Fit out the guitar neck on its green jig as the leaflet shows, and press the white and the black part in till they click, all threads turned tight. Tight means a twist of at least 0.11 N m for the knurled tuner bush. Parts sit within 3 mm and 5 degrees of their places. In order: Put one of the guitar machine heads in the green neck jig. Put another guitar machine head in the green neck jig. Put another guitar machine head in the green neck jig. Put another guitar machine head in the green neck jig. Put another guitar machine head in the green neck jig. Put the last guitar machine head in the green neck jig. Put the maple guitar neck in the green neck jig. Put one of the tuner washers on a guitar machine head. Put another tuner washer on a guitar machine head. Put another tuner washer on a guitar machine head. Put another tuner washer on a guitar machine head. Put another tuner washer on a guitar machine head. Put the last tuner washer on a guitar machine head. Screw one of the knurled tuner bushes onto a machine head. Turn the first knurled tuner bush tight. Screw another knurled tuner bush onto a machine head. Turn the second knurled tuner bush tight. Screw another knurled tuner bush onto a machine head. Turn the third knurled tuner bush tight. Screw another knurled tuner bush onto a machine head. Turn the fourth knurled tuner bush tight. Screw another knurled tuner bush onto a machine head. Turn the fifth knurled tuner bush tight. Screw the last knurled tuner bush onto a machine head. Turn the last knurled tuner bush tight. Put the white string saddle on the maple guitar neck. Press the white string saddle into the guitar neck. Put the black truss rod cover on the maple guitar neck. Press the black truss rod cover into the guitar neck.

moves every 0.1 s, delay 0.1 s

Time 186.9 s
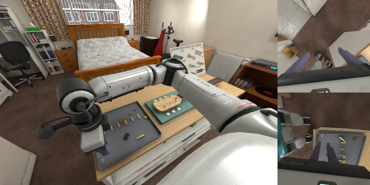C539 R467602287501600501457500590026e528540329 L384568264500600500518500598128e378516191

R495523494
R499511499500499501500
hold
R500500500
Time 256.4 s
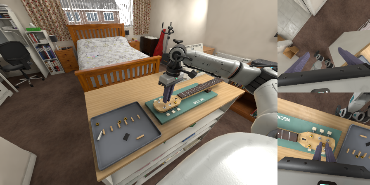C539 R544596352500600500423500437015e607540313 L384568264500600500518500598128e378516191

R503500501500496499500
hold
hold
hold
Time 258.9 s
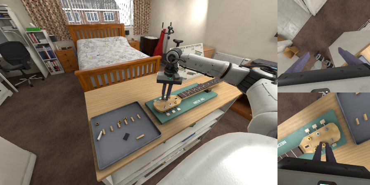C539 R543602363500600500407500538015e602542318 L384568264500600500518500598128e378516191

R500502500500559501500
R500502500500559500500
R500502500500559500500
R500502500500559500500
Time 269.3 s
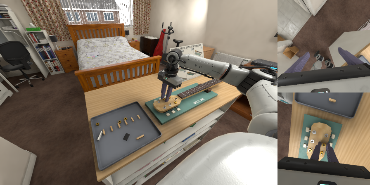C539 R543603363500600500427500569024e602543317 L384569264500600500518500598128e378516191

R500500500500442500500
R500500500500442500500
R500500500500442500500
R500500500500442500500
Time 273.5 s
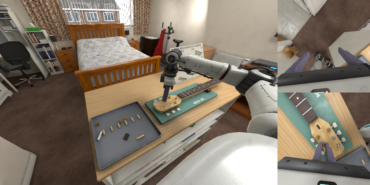C539 R543603363500600500470500405024e602544317 L384568264500600500518500598128e378516191

R500500500500456500500
R500500500500443500500
R501500500500441500500
R500500500500441500500
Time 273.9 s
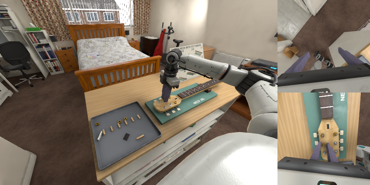C539 R543603363500600500544500410024e602544317 L384568264500600500518500598128e378516191

R500500500500441500500e501495500
R500500500500441500500
R500500501500441501500
R500500500500441501500
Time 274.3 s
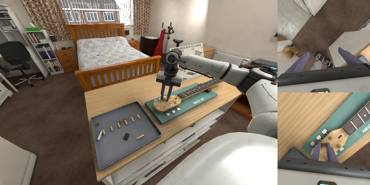C539 R543603363500600500597500477024e602543317 L384568264500600500518500598128e378516191

R500500500500441500500
R500500500500441500500
R500500500500441500500
R500500500500441500500
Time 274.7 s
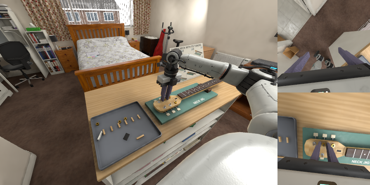C539 R543603363500600500579500561024e602543317 L384568264500600500518500598128e378516191

R500500500500441500500
R500500500500441500500
R500500500500441500500
R500500500500441500500
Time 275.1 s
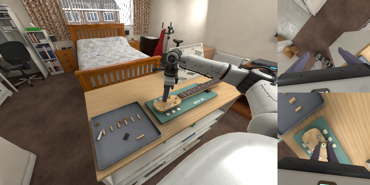C539 R543603363500600500502500600024e602543317 L384568264500600500518500598128e378516191

R500500500500441500500e502496499
R500500500500441500500
R500500500500441500500
R500500500500441500500
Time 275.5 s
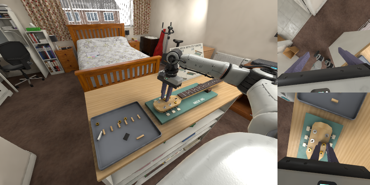C539 R543603363500600500424500565024e602543317 L384568264500600500518500598128e378516191

R500500500500444500476
R500500500500460500500
R500500500500479500500
R500500500500492500500
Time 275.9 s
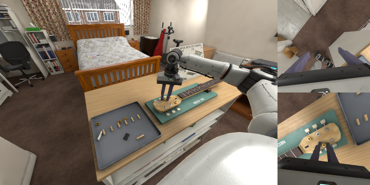C539 R543603363500600500400500510017e602543317 L384568264500600500518500598128e378516191

hold
hold
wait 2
R500500500500520500500
R500500500500541500500
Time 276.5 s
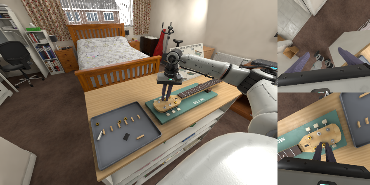C539 R543603363500600500401500512015e602543317 L384568264500600500518500598128e378516191

R500500500499548500500
R500500500499548500500
R500500500500548500500
R500500500500549500500
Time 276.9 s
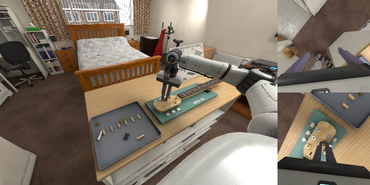C539 R543603363500600500433500574015e602543317 L384568264500600500518500598128e378516191

R500500500500549500500e502497499
R500500500500548500500
R500500500500548500500
R500500500500549500500
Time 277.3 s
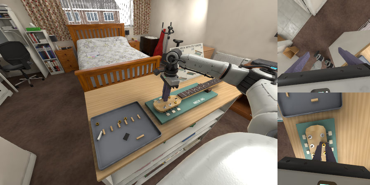C539 R543603363500600500499500600015e602543318 L384568264500600500518500598128e378516191

R500500500501549500500
R500500500500548500500
R500500500500549500500
R500500500500549500500
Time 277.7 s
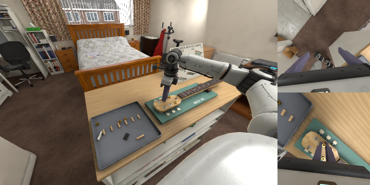C539 R543603363500600500566500575015e602543317 L384568264500600500518500598128e378516191

R500500500500549500500
R500500500500500500500
hold
hold
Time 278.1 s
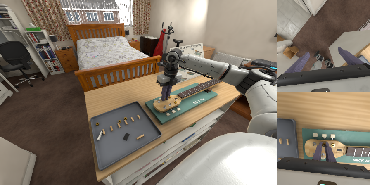C539 R543603363500600500585500553015e602544317 L384568264500600500518500598128e378516191

hold
hold
R500500500500504500500
R500500500500525500500
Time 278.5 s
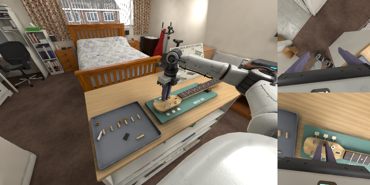C539 R543603363500600500585500553015e602544317 L384568264500600500518500598128e378516191

R500500500500547500500
R500500500500557500500
R500500500500556500511
R500500500500539500500
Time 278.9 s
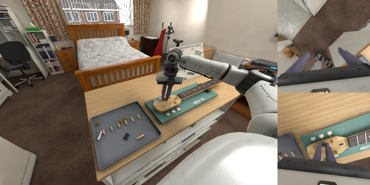C539 R543603363500600500598500480015e602544317 L384568264500600500518500598128e378516191

R500500500500520500500
hold
R500500500500502499500
hold
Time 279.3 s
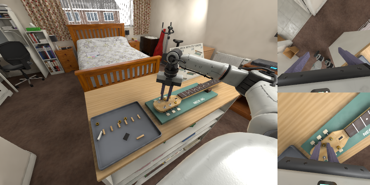C539 R543603363500600500593500463026e602544317 L384568264500600500518500598128e378516191

hold
hold
hold
R499492500
R498485500500499501500
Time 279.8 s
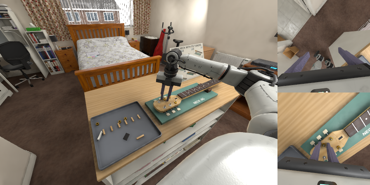C539 R543601363501600500593499463026e601544318 L384568264500600500518500598128e378516191

R493482497500495500500
R484485493500489500500
R468491488500479500500e483497512
R456497484500470500500e475500516
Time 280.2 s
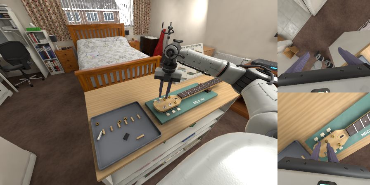C539 R535595360500600500598500480026e597543321 L384568264500600500518500598128e378516191

R450500481500466500500
R449501480500465500500
R448500480500464500500
R448500479500464500500
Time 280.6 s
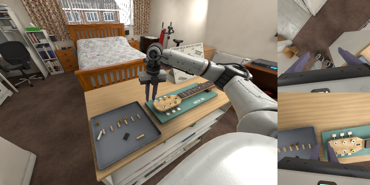C539 R513595352500600500595499533026e582544329 L384568264500600500518500598128e378516191

R448500479500465500500
R448500480499465500500
R448500481499464501500e457492507
R448500480500464501500e458489504
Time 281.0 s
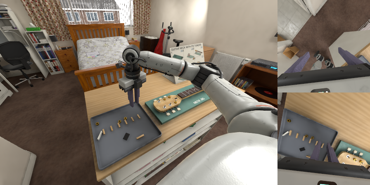C539 R490595343501600500564500577026e562544333 L384568264500600500518500598128e378516191

R448500480500465501500e454493501
R448501480500465501500e451496498
R448500481500464501500
R448501480500464501500
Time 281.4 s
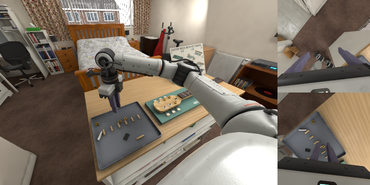C539 R467595335501600500515500599026e541541333 L384568264500600499518500598128e378516191

R449509480500466501500
R454519482501468500500
R467527487500476501500
R481529493500486501500
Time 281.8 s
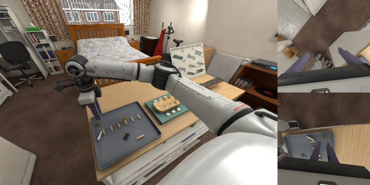C539 R448602327501600500469500595026e522543327 L384568264500600500518500598128e378516191

R492521498500494501500
R497511499
hold
hold
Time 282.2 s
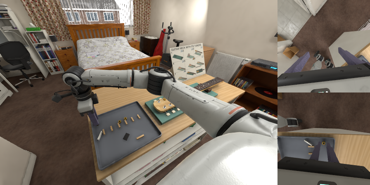C539 R446608327500600500464500593026e520546325 L384568264500600500518500598128e378516191

hold
R501503500
R501507500
R501512500
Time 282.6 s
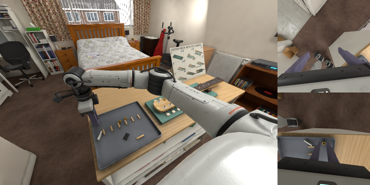C539 R446610327500600500464500593026e521546326 L384568264500600500518500598128e378516191

R500514500
R500511501
R500505500500500500474
R500502500
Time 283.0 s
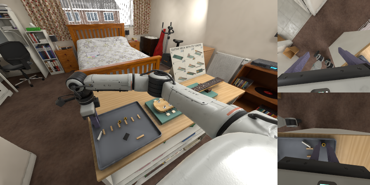C539 R446614327500600500465500593026e521549325 L384568264500600500518500598128e378516191

R500501500
hold
hold
hold
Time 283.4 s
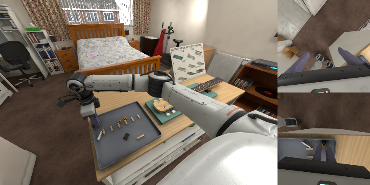C539 R446614327500600500465500593015e521549325 L384568264500600500518500598128e378516191

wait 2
R500493500
R502483500
R508470502500496500500
R518461505500490500500
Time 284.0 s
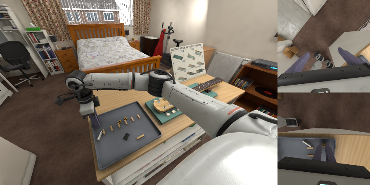C539 R447609327500600500464500593015e522545327 L384568264500600500518500598128e378516191

R533464508500481500500
R546474511500474500500
R553486514499471499500
R555496514499470499500
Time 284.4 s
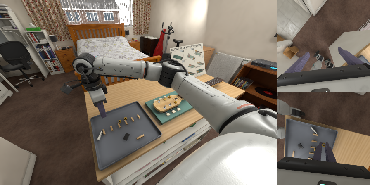C539 R462595331499600501437499578015e540540333 L384568264500600500518500598128e378516191

R555501513500470499500
R554501514500470499500
R554501514499470499500
R555501514499470499500
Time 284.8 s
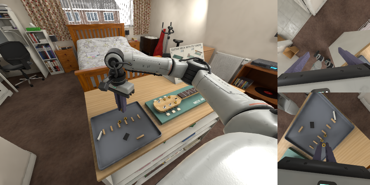C539 R486595337499600501409499542015e564541333 L384568264501600500518500598128e378516191

R555500514500469499500
R554500514500469499500
R554501514500470499500
R554500514500470499500
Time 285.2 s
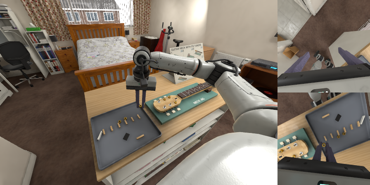C539 R510595343499600500400499497015e586541327 L384568264501600500518500598128e378516191

R553500514500469499500
R553500513500469499500
R551500513500471499500
R546500512501474499500
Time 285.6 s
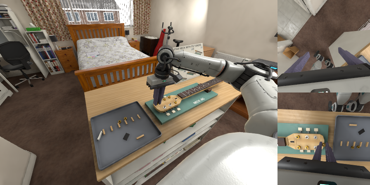C539 R534595348499600500412499453015e603540317 L384568264501600500518500598128e378516191

R532500508501482499500
R517500504500490500500
R506500502
R502500501500499499500
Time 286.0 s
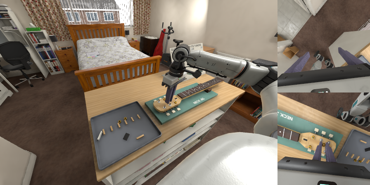C539 R546595351499600500425500434015e609539312 L384568264500600500518500598128e378516191

hold
hold
R502501500500498500500
R505502500500497500500
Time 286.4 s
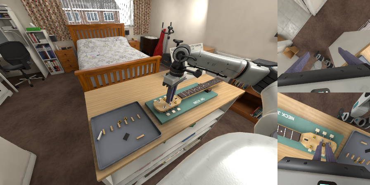C539 R546595351500600500425500434015e609539312 L384568264500600500518500598128e378516191

R507504500500496500500
R508505501500495500500
R505507501500496500500
R502509500
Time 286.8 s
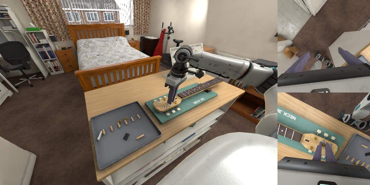C539 R549597352500600500430500429015e611539310 L384568264500600500518500598128e378516191

R501510500
R500510500
R500507500
R500505500
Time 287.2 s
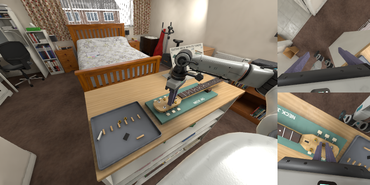C539 R549601352500600500430500428015e611539310 L384568264500600500518500598128e378516191

R500503500
hold
hold
R500502500500524501500
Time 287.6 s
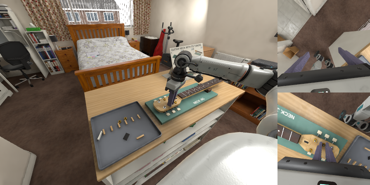C539 R549602352500600500430500429015e611539310 L384568264500600500518500598128e378516191

R500502500500549501500
R500502500500558500500
R500502500499559500500
R500502500499559500500
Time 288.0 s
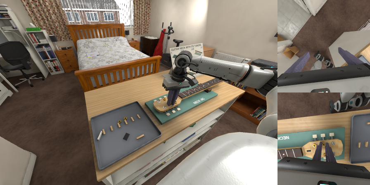C539 R549602352500600500400500499015e611540309 L384568264500600500518500598128e378516191

R500502500500559500500
R499502500500559500500e501498500
R499502500500559501500
R499502500500559501500
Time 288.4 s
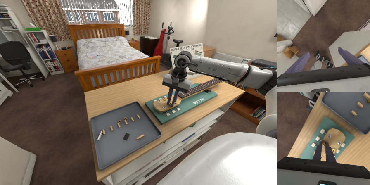C539 R549602352500600500436500577015e611540309 L384569264500600500518500598128e378516191

R500502500500558500500
R500502500500558500500
R500502500500559500500
R500502500500559500500
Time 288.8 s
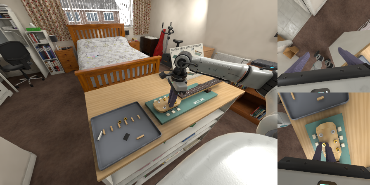C539 R549602351500600500518500598015e611540309 L384569264500600500518500598128e378516191

R499502500500559500500
R499501500500559500500
R500501500500559500500
R500501501500559500500e501497499 Le500501500
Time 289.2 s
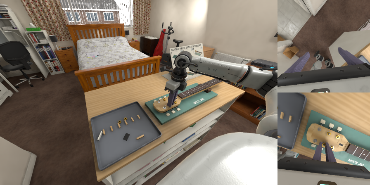C539 R549602351500600500587500549015e611540309 L384569264500600500518500598128e378516191

R500501501500558500500
R500501501500558500500
R500501501500558500500
R500501501500558500500
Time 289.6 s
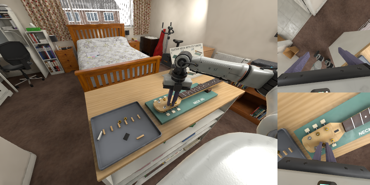C539 R549602351500600500593500464015e611540309 L384568264500600500518500598128e378516191

R500501501500559500500
R500501500500559499500
R500501500500558499500
R500501500500558500500
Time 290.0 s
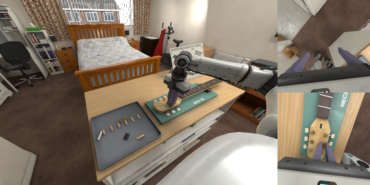C539 R549602351500600500532500405015e611540309 L384568264500600500518500598128e378516191

R500501500500555500510
R500501500500539500500
hold
R500500501500484500500
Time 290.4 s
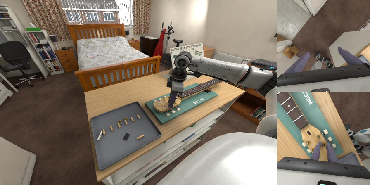C539 R549603351500600500476500403025e611540309 L384568264500600500518500598128e378516191

R500499500500456500500
R500500500500444500500
R500500500500442500500e500496500 Le500501500
R500500500500442500500
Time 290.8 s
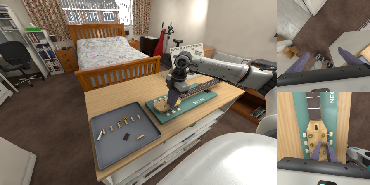C539 R549603351500600500549500413025e611540309 L384568264500600500518500598128e378516191

R500499500500442500500
R501500500500441500500
R500500500500441500500
R500500500500442500500
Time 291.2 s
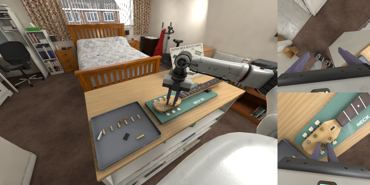C539 R549602351500600500598500482025e611539309 L384568264500600500518500598128e378516191

R500500500500442500500
R500500500500442500500
R500500500500442500500
R500500500500442500500
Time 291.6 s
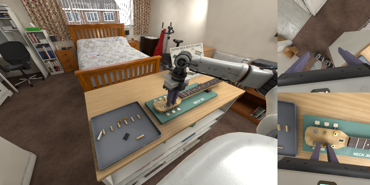C539 R549602351500600500577500564025e611540309 L384568264500600500518500598128e378516191

R500500500500442500500
R500500500500442500500
R500500500500441501500
R500500500500441500500
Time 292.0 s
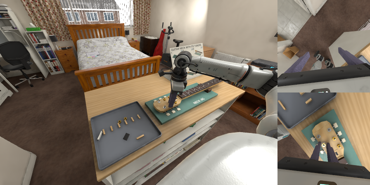C539 R549602351500600500500500600025e611540309 L384568264500600500518500598128e378516191

R500500500500442500500e500497501
R499500500500442500500
R500500500500442500500
R500500500500442500500
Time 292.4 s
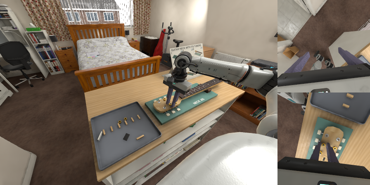C539 R549603351500600500423500564025e611540309 L384569264500600500518500598128e378516191

R500500500500442500500
R500500500500442500500
R500500500500442500500
R500500500500442500500
